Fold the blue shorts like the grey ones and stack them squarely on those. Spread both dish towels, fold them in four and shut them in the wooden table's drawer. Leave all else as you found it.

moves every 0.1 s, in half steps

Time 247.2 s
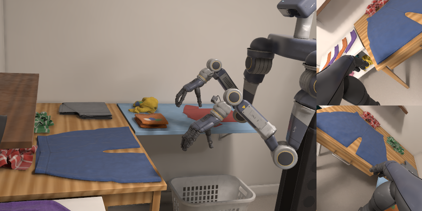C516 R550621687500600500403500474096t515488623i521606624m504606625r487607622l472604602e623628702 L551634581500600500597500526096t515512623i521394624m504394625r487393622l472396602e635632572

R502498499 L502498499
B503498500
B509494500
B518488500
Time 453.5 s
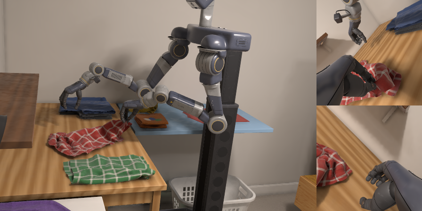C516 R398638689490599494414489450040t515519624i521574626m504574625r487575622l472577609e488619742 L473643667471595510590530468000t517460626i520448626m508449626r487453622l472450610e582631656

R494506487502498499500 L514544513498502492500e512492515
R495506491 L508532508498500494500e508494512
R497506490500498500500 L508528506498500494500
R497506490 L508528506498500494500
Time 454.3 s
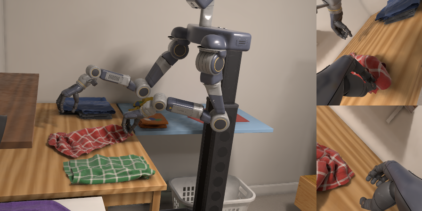C516 R396642685491599495415490449040t515519624i521574626m504574625r487575622l472577609e486618740 L476657670480598507592521467000t517460625i520447626m508448626r487453622l472450610e585629659

R502498499
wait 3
R501500498 Lt503465483i499519492m497512494r500498500l500499500
R501502496 L502496499t501482492i500505498m496502497r499489501l499494501
R501504496500498500500 Lt499509498i501487500m496486499r499479501l499479501
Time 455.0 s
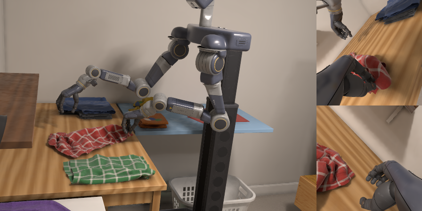C516 R396642685491599495415490449040t515519624i521574626m504574625r487575622l472577609e486617740 L476657670480598507592521467000t516460625i520447626m507448627r487452622l472450610e585629659

R501502496 L502496501t499522499i501480499m498480499r500479501l500477500
R501502496 L502494501t499524499i500479498m499482499r501487499
R501502496 L502494499t499516500i500487499m500488500r501491499l502493499
R501504496 L502496499t500505500i500496500m500495500r501494499l501495499
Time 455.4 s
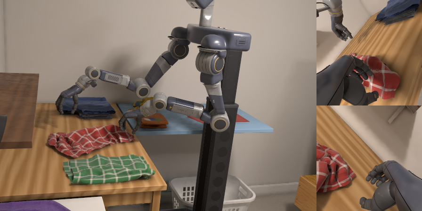C516 R396643684491599495415490448040t515519624i521574626m504574625r487575622l472577609e485617739 L476656670480598507592521467039t515481624i521425625m504428625r487429622l472426610e585629659

R501504496 L502496499
R503502495 L502496499t500499500
R503502495 L501492498t500499500
R500504492 L497482488500496500500
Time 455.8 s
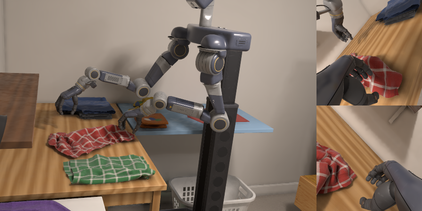C516 R396644683491599495415490448040t515519624i521574626m504574625r487575622l472577609e485617739 L476655670480598507592521467041t515481624i521425625m504426625r488425621l473423609e584629659

R499506488 L490470478500492500500
R501508487 L489464474500490500500
R501508487499498498500 L489464474500490500500
R501506487 L491466473500490500500
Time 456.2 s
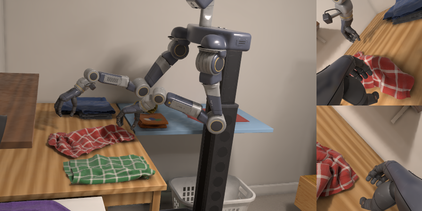C516 R395646680492600495415490448040t515519624i521574626m504574625r487575622l472577609e484616737 L474648665480598505594521473040t515481624i521425625m504426625r488425621l473423609e580631655

R499506488 L491464473500490500500
R499506488502500499500 L489464474500490500500
R499506488 L486466471500488500500
R499504490 L473480460500484500500
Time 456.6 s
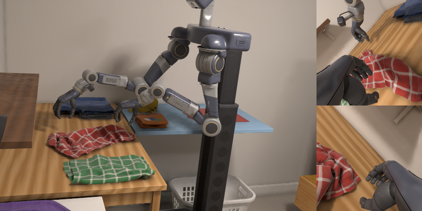C516 R394648677493600495415491447040t515519624i521574626m504574625r487575622l472577609e483615736 L471640659480598504596520481040t515481624i521425625m504426625r488425621l473423609e573633649

R500506494 L459492447501478498500
R501504496500498500500 L455498442501476496500
R500504494 L453500442499476496500
R502504493502500499500 L453500442499476496500
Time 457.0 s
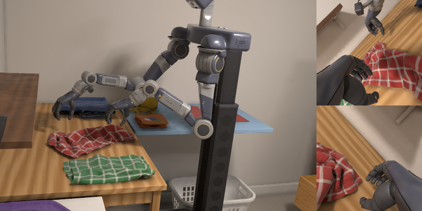C516 R394649676493600495416492447040t515519624i521574626m504574625r487575622l472577609e483615735 L461639646482598501598518498040t515481624i521425625m504426625r488425621l473423609e562634637

R503504495 L455498442501476496500
R500502494499500498500 L455498442501478496500e446486446
R500502494 L454500444499478496500
R501504496 L455512448499476496500
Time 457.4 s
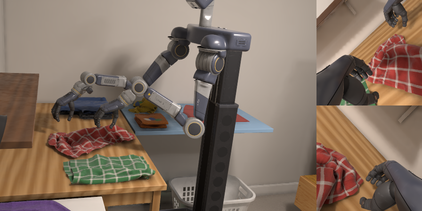C516 R394650674494600496416493447040t515519624i521574626m504574625r487575622l472577609e482614734 L450639633486599498598514516040t515481624i521425625m504426625r488425621l473423609e550631626

R499504498 L455522456501478496500
R499502498 L456526458501478496500
R499502496 L456528458501478496500
R499502496 L456528458501478496500
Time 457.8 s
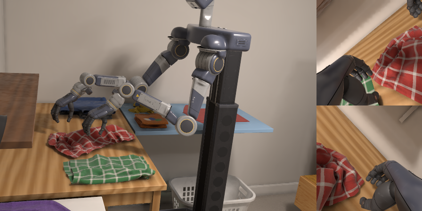C516 R393651673494600496416493447040t515519624i521574626m504574625r487575622l472577609e482613733 L440645623491600497594509533040t515481624i521425625m504426625r488425621l473423609e541627622

R501500496 L458526460501478496500
R501500498 L475514476501486498500
hold
hold
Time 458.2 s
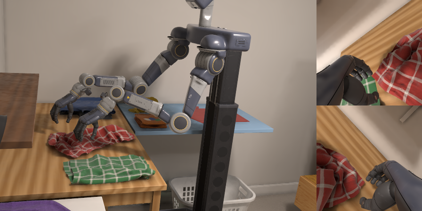C516 R393652672494600496416493447040t515519624i521574626m504574625r487575622l472577609e481613733 L434649617494600497590507543040t515481624i521425625m504426625r488425621l473423609e535624620

hold
R498510492502502499500 L487514499499500498500
R493522483503502497500 L470530498501500498500
R492524477501502498500 L465534499503500497500
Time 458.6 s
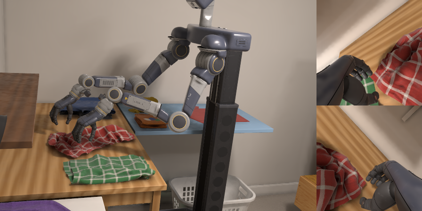C516 R392654671495600497415495447040t515519624i521574626m504574625r487575622l472577609e480611731 L431652617495600498590506543040t515481624i521425625m504426625r488425621l473423609e533623620

R492524477501504498500 L465532499501500496500
R494524479501504498500 L466530499501500496500
R495522481501502498500 L471530500501500498500
R497526488 L482530501
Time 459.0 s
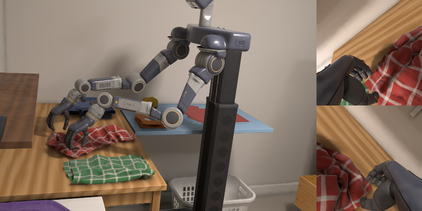C516 R390660666498600499414497449040t515519624i521574626m504574625r487575622l472577609e477607725 L423660617498600499590502543040t515481624i521425625m504426625r488425621l473423609e526619619

R500526494 L492528502
R501528498 L496528501
R501526498 L499526502
R502518499 L501518502
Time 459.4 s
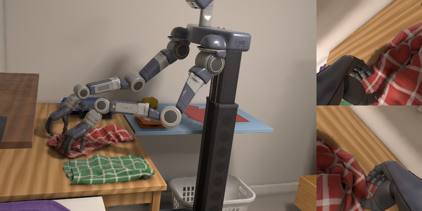C516 R390667664498600499414497449040t515519624i521574626m504574625r487575622l472577609e477605723 L421666617498600499590502543040t515481624i521425625m504426625r488425621l473423609e525619620

R502510501500502500500 L502512501
R503506503 L502508501
R505506503 L502508501
hold
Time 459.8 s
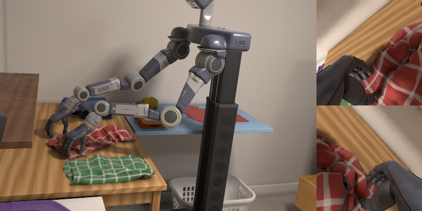C516 R390668664498600499413497450040t514520624i521574626m504574625r487575622l472577609e477604722 L421668617498600499590502543040t515481624i521425625m504426625r488425621l473423609e525619621

R502504501 L502504499
Rt501499500
hold
Rt501504500i500495500m500496500r500496500l500497500 Lt500496500i500505500m500504500r500504500l500504500
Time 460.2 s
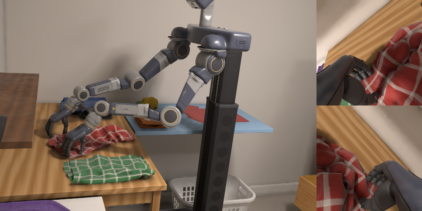C516 R389668664498600499413497450040t515519624i521574626m504574625r487575622l472577609e476604722 L421668617498600499590502543041t515481624i521426625m504426625r488425621l473423609e525619621

Ri500494500r500495500l500496500 Lm500505500r500505500l500505500
Rt500505500i500494500m500496500r500495500l500496500 Li500505500l500505500
Rt500505500i500494500m500496500r500495500l500495500 Lt500496500i500506500m500505500r500505500l500505500
Rt500505500i500494500m500496500r500495500l500495500 Lm500505500r500505500l500505500
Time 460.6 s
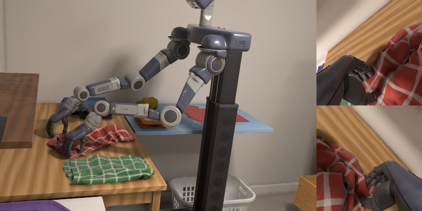C516 R389668664498600499413498450031t515522624i521567626m504570625r487569622l472572609e476604722 L421668617498600499590502543032t515479624i521431626m504431625r488431621l472429609e525619621

Rt500505500i500494500m500496500r500495500l500495500 Lt500496500i500506500m500505500r500505500l500505500
Rt500505500i500494500m500496501r500495500l500495500 Lt500496500i500506500m500505500r500505500l500505500
Rt501505500i500494500m500496501r500495500l500494500 Lt501495500i500506500m500505500r500505500l500505500
Rt501506500i500493500m500495500r500495500l500494500 Lt501495500i500507499m500505500r500505500l500505500
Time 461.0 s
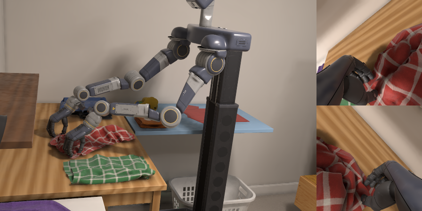C516 R389668664498600499413498450021t514526625i521560626m504564626r487562622l472565609e476604722 L421668617498600499590502543022t515475624i521438626m504438625r488437621l472435609e525619621

Rt501506500i500493500m500494500r500495500l500494500 Lt500495500i500507499m500505500r500505500l500505500
Rt500506500i500493500m500494500r500495500l500494500 Lt500495500i500506500m500505500r500505500l500505500
Rt500506500i500493499m500494500r500495500l500494500 Lt500495500i500505500m500505500r500505500l500505500
Rt500507499i500493498m500494499r500495500l501494500 Lt500495500i500505500m500505500r500505500l500505500
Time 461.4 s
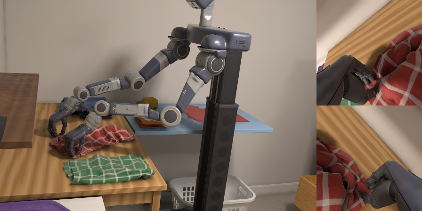C516 R389668664498600499413497450008t515532625i521552626m504557626r487556622l472557610e476604722 L421668617498600499590502543011t515470624i521445626m504444625r488443622l472442609e525619621

Rt500507499m500494499r500495500l501494500 Lt500495500i500506500m500505500r500505500l500505500
Rt500507500i500497499m500495500r500495500l500494500 Lt500494500i500506499m500505500r500505500l500506500
Rt500502500m500495500r500495500 Lt501494500i500506499m500505500r500505500l501506500
Rm500495500r500495500 Lt501493500m500505500r500505500
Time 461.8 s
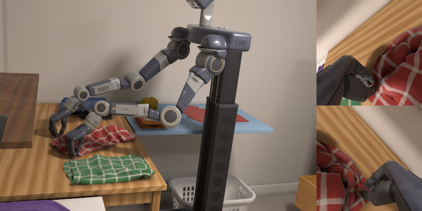C516 R389668664498600499413497450002t515535626i521550626m504552626r487550622l472550610e476604722 L421668617498600499590502543002t514467625i522449626m504450626r488450622l472449610e525619621

Rt501511497i499495498m500497498 Lt501495499i499503499m500501499
R505506503t502524492i498489496m500495497 Lt502481494i498509496m500505497
Rt504535484i498483492m501493495 Lt504469487i498516493m501509495
Rt505537482i498480491m501491495 Lt505461482i498520490m501511495
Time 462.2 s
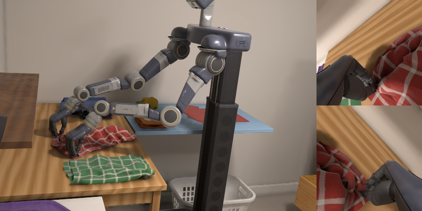C516 R390668664497600499414497450000t515536625i520550626m504551625r487547622l472550610e477604722 L421668617498600499590502543000t514465625i520452625m504453624r488453622l473451609e524619621

Rt505537482 Lt506462482
hold
hold
hold
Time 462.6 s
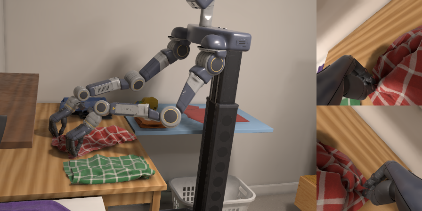C516 R389668664497600499413497450000t516537625i521550626m504551625r487547622l472549610e476604722 L421668617498600499590502543000t514463625i521451625m503454624r488453622l473451609e525619621

Rm501490495
hold
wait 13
R505494503 L504496499
R507486502 L504486499e497494490
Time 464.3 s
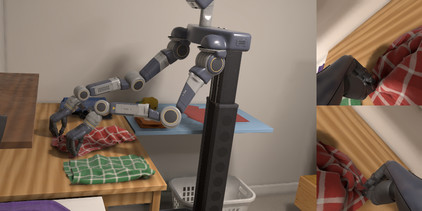C516 R390668664498600499413497450000t516538625i522550626m504551625r487547622l472549610e477604722 L421668617498600499590502543000t514463625i521451625m503454625r488453622l473451609e525619621

R507478502 L502480499
R509474504 L502474501
R507474504 L503472503
R507474504 L502474501
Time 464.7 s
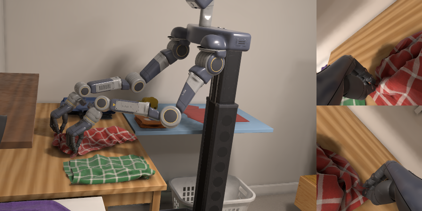C516 R391662665498600499413497450000t516538625i522550626m504550625r487547622l472549610e478606724 L421663617498600499590502543000t514463625i521451625m503454625r488453622l473451609e525618619

R509472512499500502500 L501472504501504502500
R512470522497500505500e508522531 L502470508499506504500
R514468527497500505500 L503466512498506507500
R514466527497500505500 L504466514497508505500
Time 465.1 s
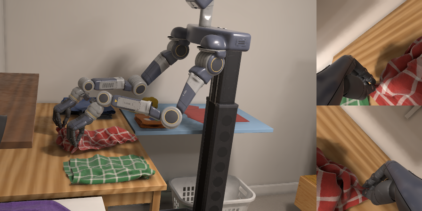C516 R393656669494600497414494450000t516538625i522550626m504550625r487547622l472549610e480611730 L421656619494600498592506539000t514463625i521451625m503454625r488453622l473451609e525619619

R512466528497500505500 L502468514497508505500
R513468525497500503500 L501468512498508507500
R513470525497500503500 L503470512498508507500
R511468526497498505500 L503468512497506505500
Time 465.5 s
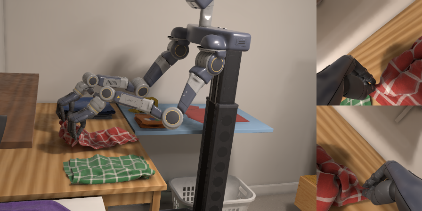C516 R395649675491599495414489450000t516538625i522550626m504550625r487547622l472549610e484616735 L421649621490599497594511533000t514463625i521451625m503454625r488453622l473451609e527619618

R512468528497498505500 L503468512497506505500
R511470526497500505500 L503470510498506507500
R510482514 L502482506499504504500
hold
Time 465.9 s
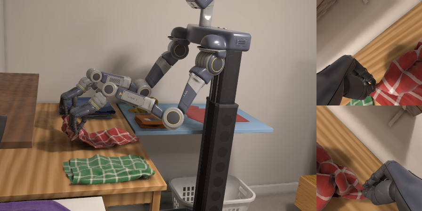C516 R397644679488599493414486450000t516538625i522550626m504550625r487547622l472549610e486618739 L421644623486599496594514529000t514463625i521451625m502454625r488453622l473451609e527620618

R502500499
hold
L502498501
hold
hold
